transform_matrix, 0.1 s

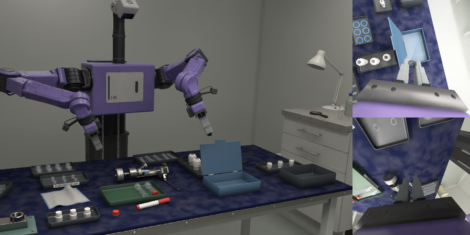R 335 -218 138, -11 40 -91, -98 11 17, 12. L 629 139 239, 23 40 -89, 87 -50 0, 18. Base. Camera 1818 -765 581, -83 52 -20, 53 85 4
right matrix: -0.168 -0.979 -0.112 0.335 -0.908 0.110 0.405 -0.218 -0.384 0.170 -0.908 0.138; gripper: 0.012
left matrix: 0.441 0.868 0.228 0.629 0.772 -0.496 0.397 0.139 0.458 0.001 -0.889 0.239; gripper: 0.018
base: 0.000 0.000 0.000

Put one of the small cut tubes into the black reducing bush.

right matrix: -0.170 -0.979 -0.115 0.338 -0.908 0.110 0.405 -0.218 -0.384 0.173 -0.907 0.137
left matrix: 0.442 0.868 0.225 0.632 0.772 -0.496 0.397 0.139 0.456 -0.002 -0.890 0.237; gripper: 0.006
base: -0.033 0.000 -0.008
